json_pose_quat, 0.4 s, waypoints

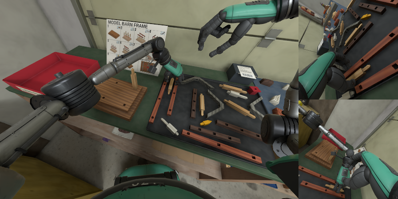R 439 -220 296, 16 30 -94, 47 81 34, 26, tips 15 26 125, 23 68 125, 6 67 125, -10 40 66, -22 39 60. L 552 -175 66, 24 -8 -97, 38 92 2, 36, tips 15 -21 124, 24 -73 125, 6 -72 125, -10 -40 66, -21 -39 60. Base. Camera 138 -8 441, 62 -6 -78, -8 -100 1
{"right": {"position": [0.439, -0.220, 0.296], "rotation": [0.041, 0.256, 0.951, 0.166], "gripper": 0.026, "thumb": [0.015, 0.026, 0.125], "index": [0.023, 0.068, 0.125], "middle": [0.006, 0.067, 0.125], "ring": [-0.010, 0.040, 0.066], "little": [-0.022, 0.039, 0.060]}, "left": {"position": [0.552, -0.175, 0.066], "rotation": [0.129, 0.195, 0.972, -0.016], "gripper": 0.036, "thumb": [0.015, -0.021, 0.124], "index": [0.024, -0.073, 0.125], "middle": [0.006, -0.072, 0.125], "ring": [-0.010, -0.040, 0.066], "little": [-0.021, -0.039, 0.060]}, "base": [0.000, 0.000, 0.000]}

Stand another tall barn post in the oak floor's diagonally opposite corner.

{"right": {"position": [0.439, -0.220, 0.297], "thumb": [0.015, 0.025, 0.125], "ring": [-0.010, 0.040, 0.067], "little": [-0.021, 0.039, 0.060]}, "left": {"position": [0.553, -0.175, 0.062], "rotation": [0.133, 0.197, 0.971, -0.017], "thumb": [0.015, -0.023, 0.124], "index": [0.024, -0.072, 0.125], "middle": [0.006, -0.071, 0.125]}}
